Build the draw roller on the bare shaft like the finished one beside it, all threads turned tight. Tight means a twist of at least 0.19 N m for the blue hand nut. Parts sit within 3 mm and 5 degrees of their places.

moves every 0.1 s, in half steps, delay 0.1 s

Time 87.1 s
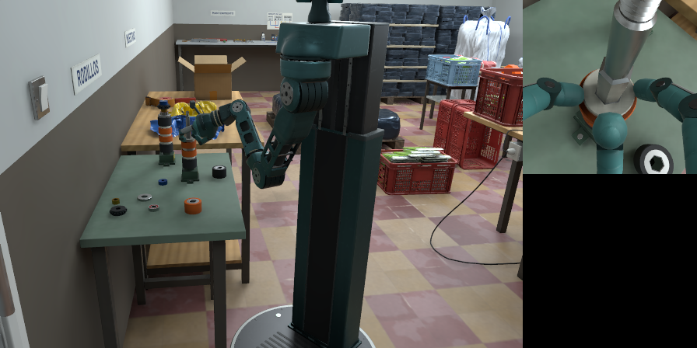C521 R435626645444567549580527554042t500466644i529516655m519489599e507633581

hold
Rt500485504i506504500
Ri504502499
Rt500484504
Rt500492501i504502499
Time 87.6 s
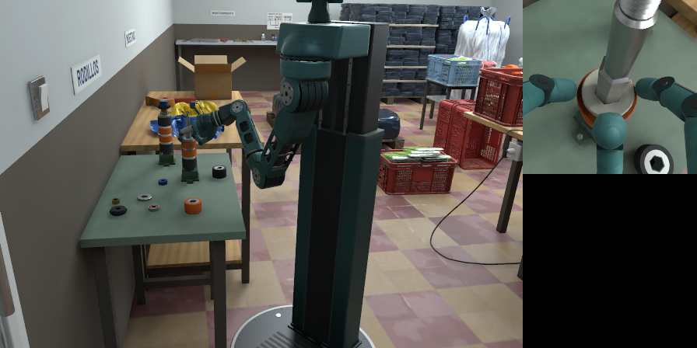C521 R435626645445567549580527553055t500452648i532519654m519489599e507633581

Rt500498500i505503499
Rt500502499i505503499
Rt500502499i505503499
Ri506503499
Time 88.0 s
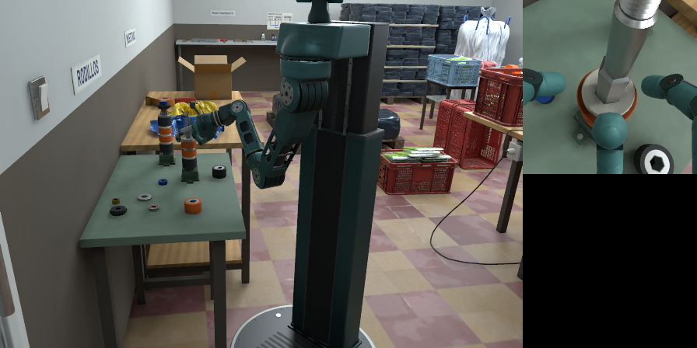C521 R435626645445567549580527553060t500450648i537522653m519489599e507633581

Rt500501499i506504499
hold
Rt500501499
Rt500501499
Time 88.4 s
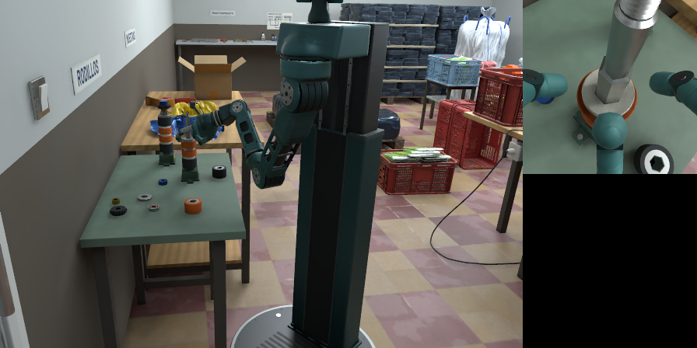C521 R435626645445567549580527553063t500452647i543525652m519489599e507633581

R504498498t500501499
R515490494t500502499
R528480490
R541470485
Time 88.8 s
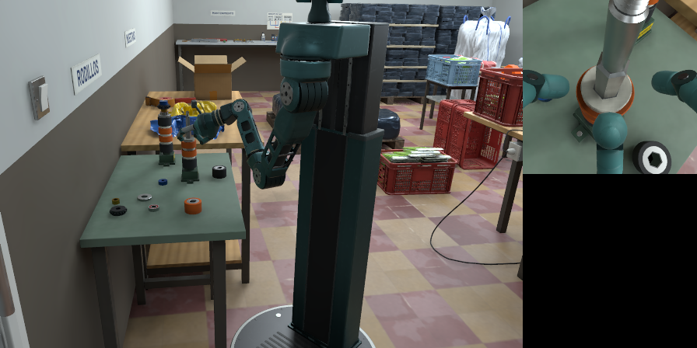C521 R440623643444567549580527554062t500453646i543525652m519489599e508633581

R550468479
R557488471502510504500
R563516469503520507500
R556542483502528506500
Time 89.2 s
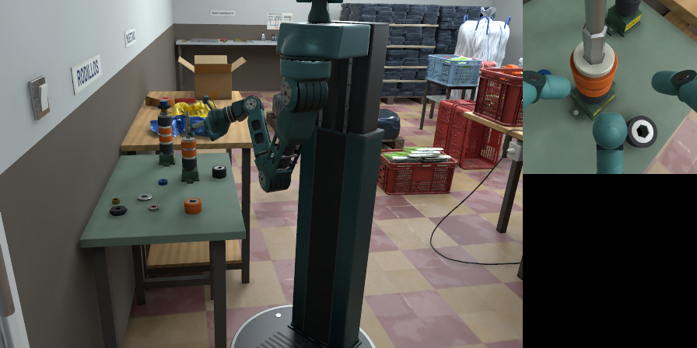C521 R452623638447565555584529546062t500454646i543525652m519489599e514638574

R546558500502532504500
R535566516502536504500
R530570524502536504500
R524566527502532504500
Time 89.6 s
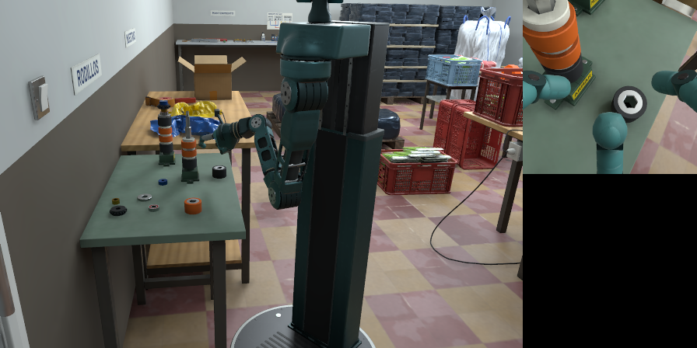C521 R459635641460563566591531526062t500454646i543525652m519489599e521643559

R524560525502530504500
R517544519502524504500
R512530512502516504500
R505514507
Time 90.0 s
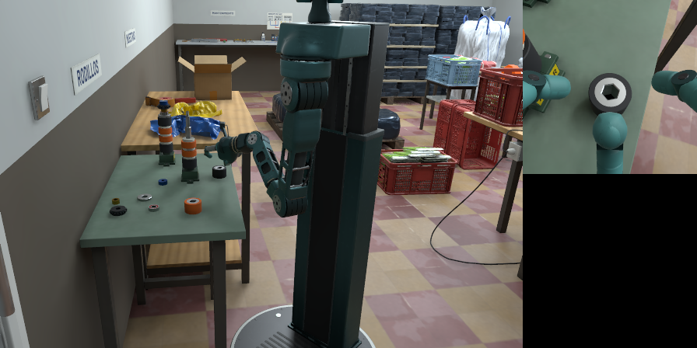C521 R464646646471561573594534509062t500454646i543525652m519489599e523644552

R503506501
R500500500
hold
hold
R500500500
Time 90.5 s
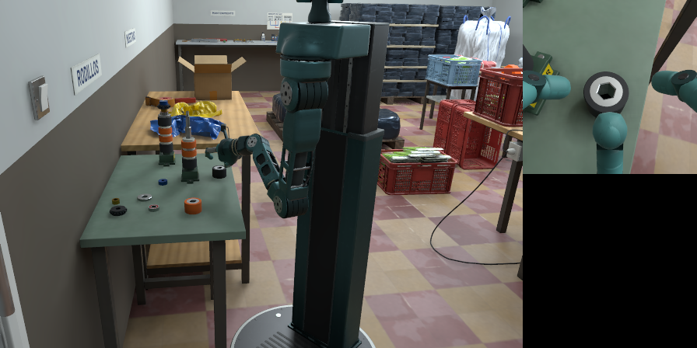C521 R464646646471561573594534509062t500454646i543525652m519489599e523644552

R498508505
R494522511
R490536517
R488546518
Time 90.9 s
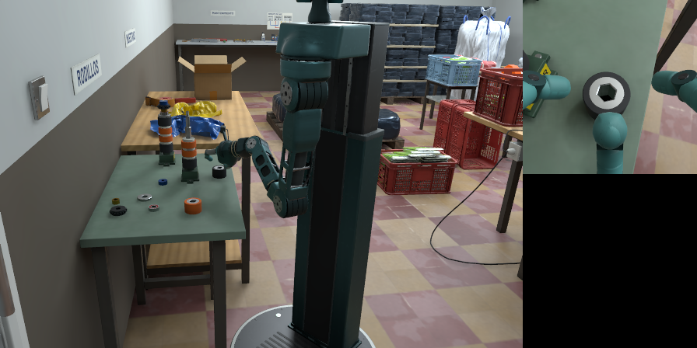C521 R463650648471561573594534509062t500454646i543525652m519489599e523644552

R491546515
R497540508
R499534503
R500530500
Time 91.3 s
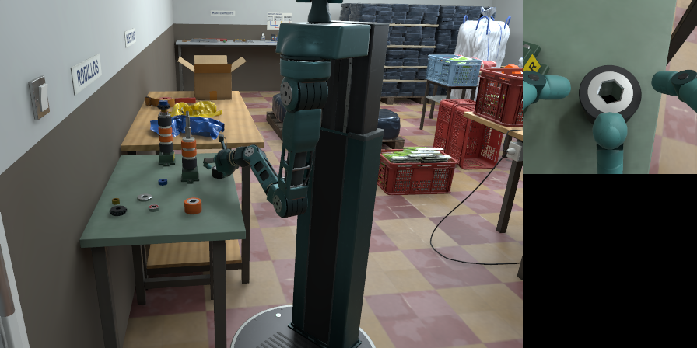C521 R462659651471561573594534509062t500454646i543525652m519489599e523644552

R499522498500502500500
R500510500
hold
Rm499500500
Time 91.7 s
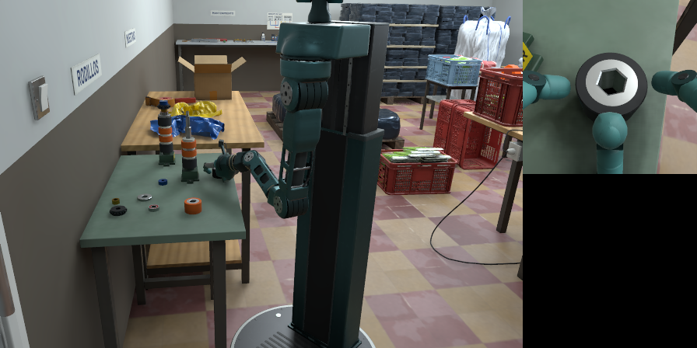C521 R461662651471561574594534508062t500454646i543525652m519489599e523644551

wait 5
Rt500510499i495497501
hold
hold
Rt500505499i495497501
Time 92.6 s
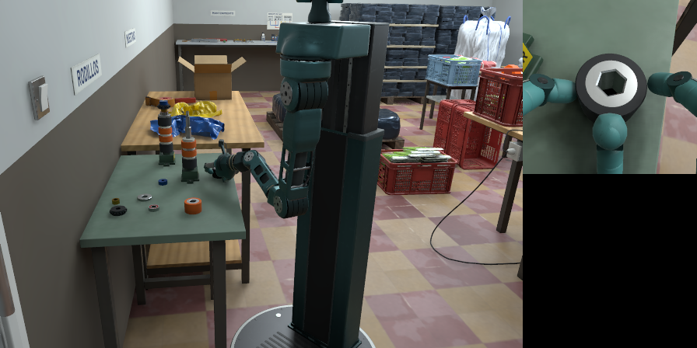C521 R461662651471561574594534508053t500462645i539523653m518489599e523644551

Ri495497501
R500500500t500504499i494497501
Rt500503499i494496500
Ri493496499
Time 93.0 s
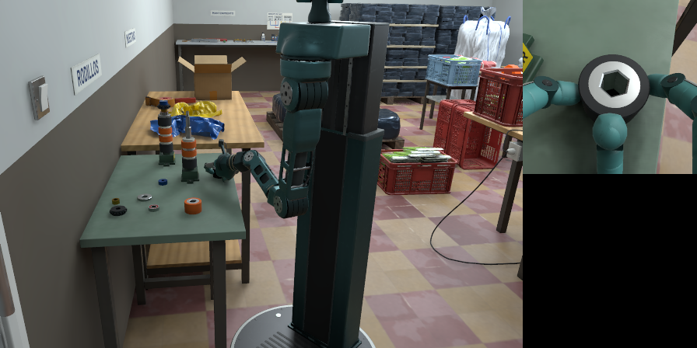C521 R461662651471561574594534508049t500464644i537521654m518489599e523644551

Rt500502499
R500500500t500501499
hold
hold
hold
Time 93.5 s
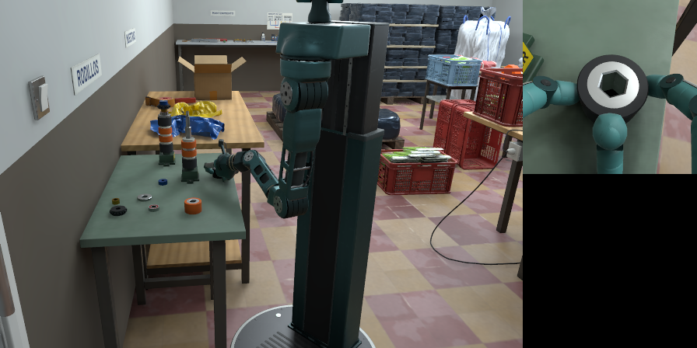C521 R461662651471561574594534508049t500463644i536521654m518489599e523644551

hold
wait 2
R502484499
R502464499500498500500
R499438498
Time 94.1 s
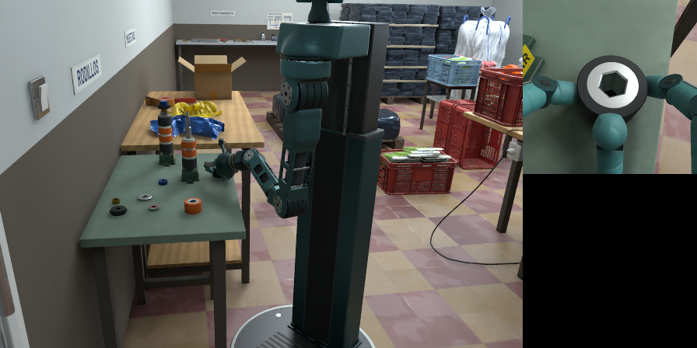C521 R462657650471561573594534509049t500463644i535520654m518489599e523644552

R497418493498496501500
R494404481496490502500
R493396473498484501500
R493394475500484500500
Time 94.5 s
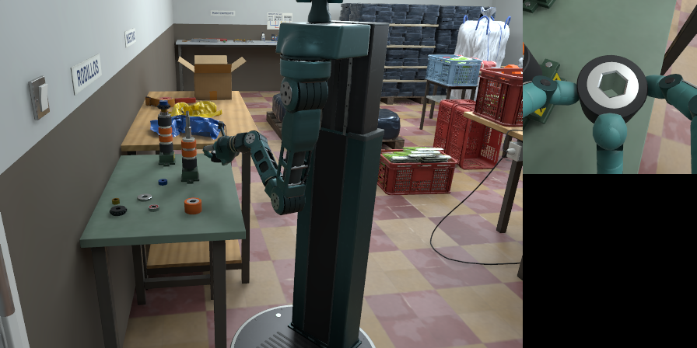C521 R460639647465562570593534515049t500463644i535520654m518489599e521643558

R493390483500486500500
R488390492502488499500
R483390496504488498500
R477392497504488500500
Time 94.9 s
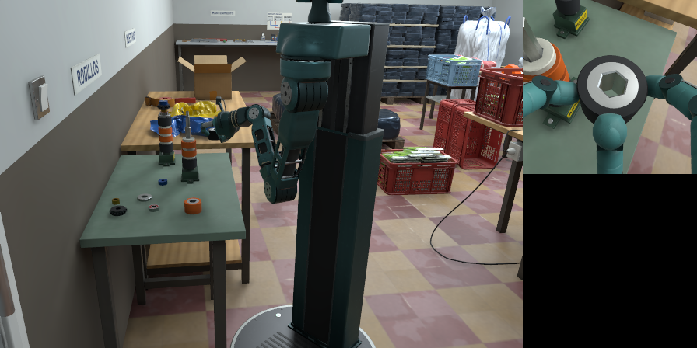C521 R458615644459561568591534525049t500463644i535520654m518489599e514638573

R472394495504486500500
R465396493505482502500
R457404497506480504500
R438436503502478504500
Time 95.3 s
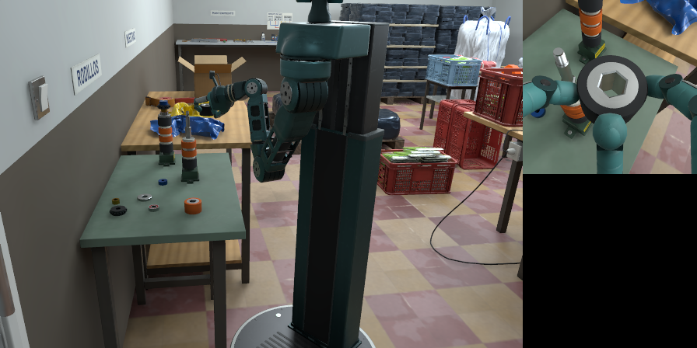C521 R448591643449558564586534539049t500463644i535520654m518489599e505626590

R423468507497478499500
R429492507495482498500
R449502502495488498500
R474504500
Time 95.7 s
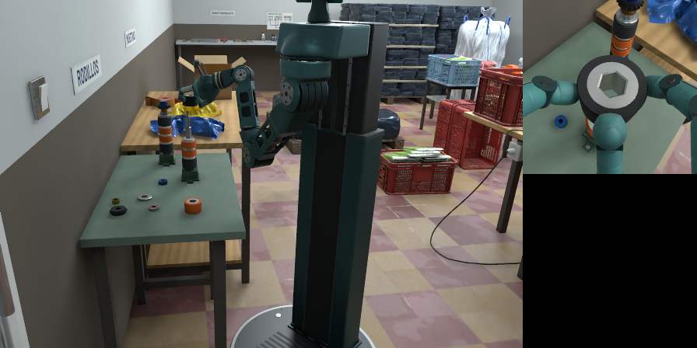C521 R435590644443561555582534547049t500463644i535520654m518489599e497619595

hold
hold
hold
R503508503503498501500
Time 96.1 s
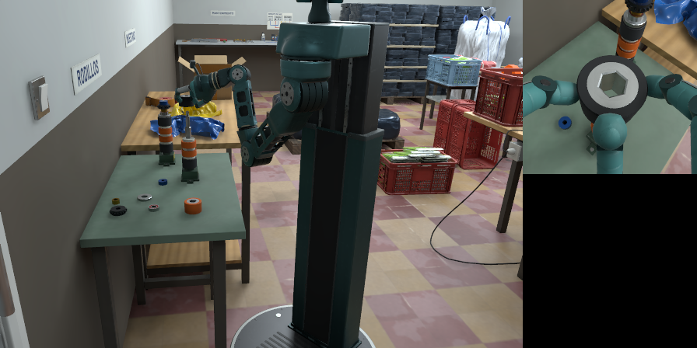C521 R434590644443561555581534547049t500463644i535520654m518489599e497619595

R504520505504496500500
R503528503504496498500
R503532501502496499500
R502542499
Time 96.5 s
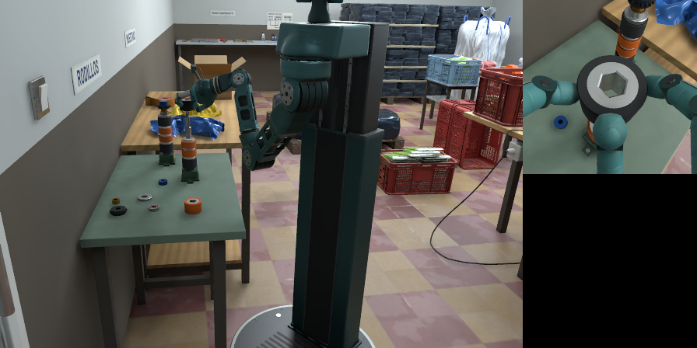C521 R435596645442560555580532550049t500463644i535520654m518489599e500623592

R500550500
R500554500
R502550499
R502538499
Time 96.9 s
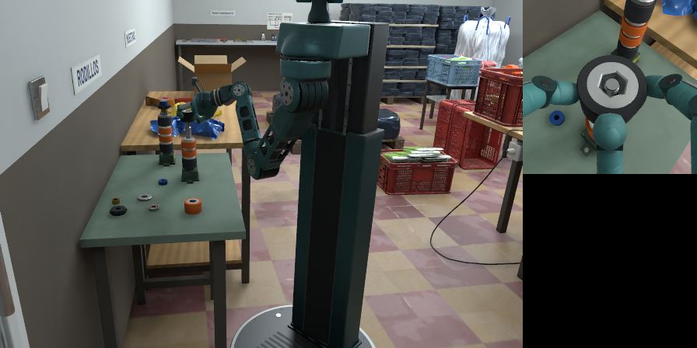C521 R435607645441560554580533551049t500463644i535520654m518489599e503629586

R500526500
R500522500
R501526497
R502534499
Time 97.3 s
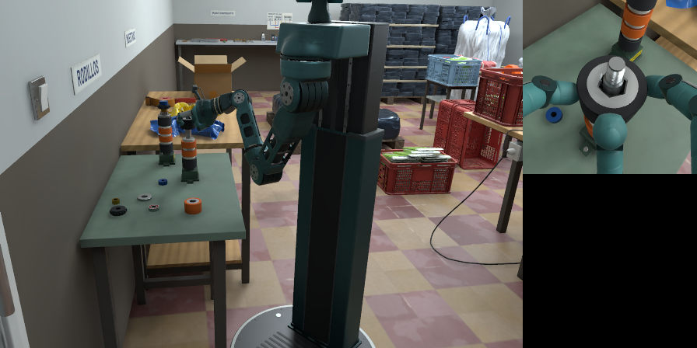C521 R435613645441560554580532551049t500463644i535520654m518489599e505632582

R500540500
R500536500
R500528500
R500514500
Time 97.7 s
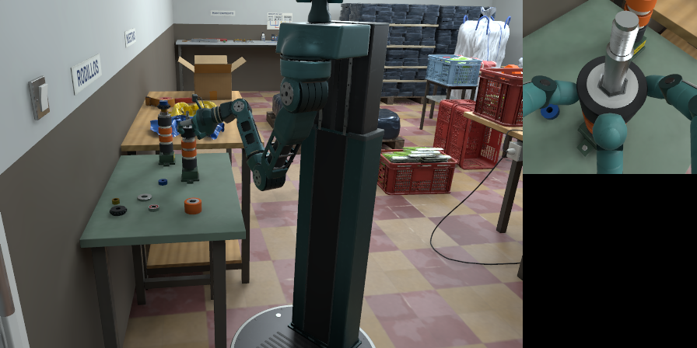C521 R435620645441560554580532550049t500463644i535520654m518489599e507634578

hold
hold
Rt500488502i507504500
Rt500484504i506503500
Rt500484503i505503499
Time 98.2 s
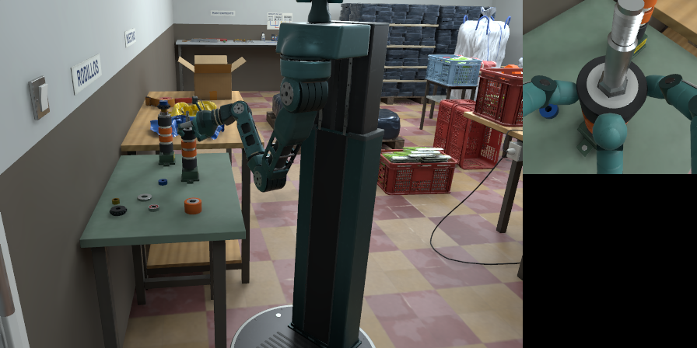C521 R435621645441560554580532550054t500457645i537521654m518489599e508634578

Rt500494501i504503498
Rt500502500i504502499
Rt500505499i503502499
hold
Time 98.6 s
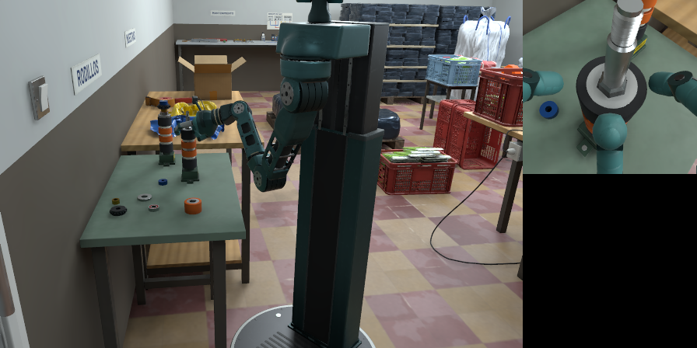C521 R435621645441560554580533550063t500451647i543525653m518489599e508634578

hold
Rt500502499
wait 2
R516490491t500477506i499499500m472516541
R532478482502500499500t500482507m439535554
R547468473507496497500m441534545
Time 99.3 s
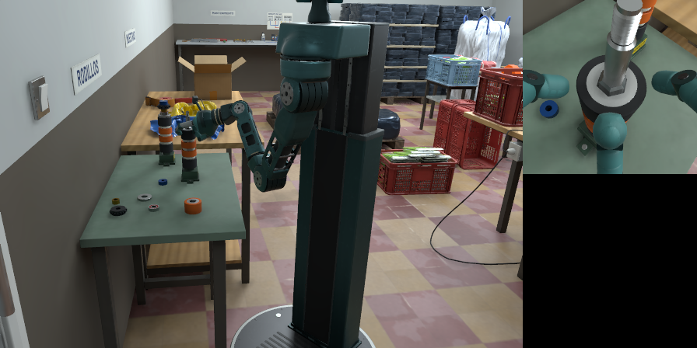C521 R437619643441560555580532550063t500441650i543525652m510494621e509635578

R554466464514492492500t500497501
R544484460532480484500t500497500
R526504459551468476500t500499499
R511516459559462470500t500505499
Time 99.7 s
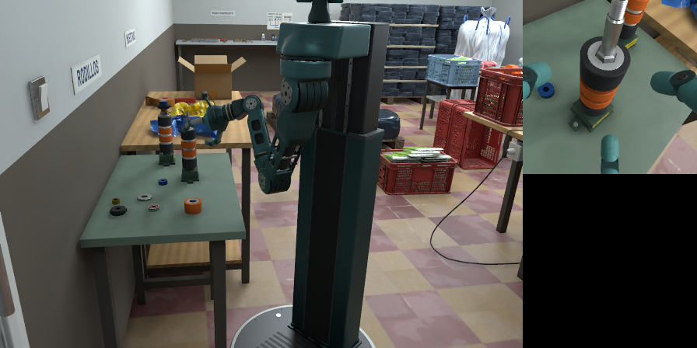C521 R447615636440554559576515564093t500433653i543525652m458524652e513637574

R500522459561458470500t500512500
R488530462559456470500t500516500
R476534465557454471500t500505500i496498500m504498500
R465540469556450469500t500506500i490494499m510494499
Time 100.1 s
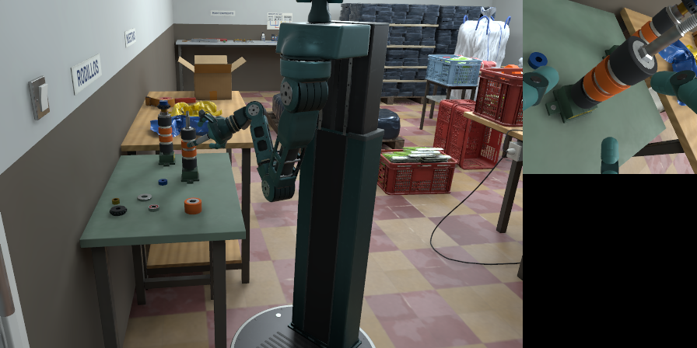C521 R446620627431540560551468580084t500446653i543525652m457525652e514640567

R456544473555448470500i501500500m499500500
R449548476554446473500t500505500i499499500m501499500
R446548480553446475500t500502500i506503501m494503501
R445544482553444475500t500501500
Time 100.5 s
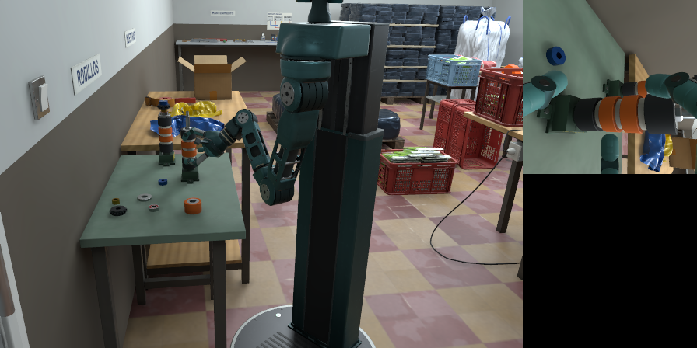C521 R435629621418534546510429570077t500450653i539523652m461523652e512640565

R444542485551444476500i503502500m497502500
R443538489551444476500
R444532491551442476500
R449528492547442473500
